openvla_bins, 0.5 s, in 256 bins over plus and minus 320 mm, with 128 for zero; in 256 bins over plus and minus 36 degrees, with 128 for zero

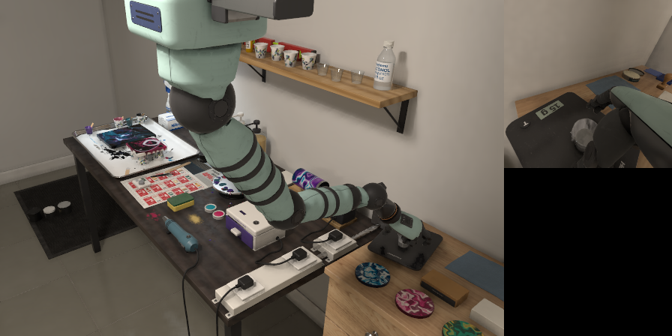R 476 212 1343, 13 62 78, 95 15 -28, 96, tips 15 -12 123, 26 105 124, 5 106 125, -11 40 66, -27 38 59. Base. Camera 959, 1 -89 -46

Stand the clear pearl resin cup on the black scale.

128 125 127 128 128 128 255 128 128 128 128 128 128 128 128 128 128 128 128 128 128 128 128 128 128
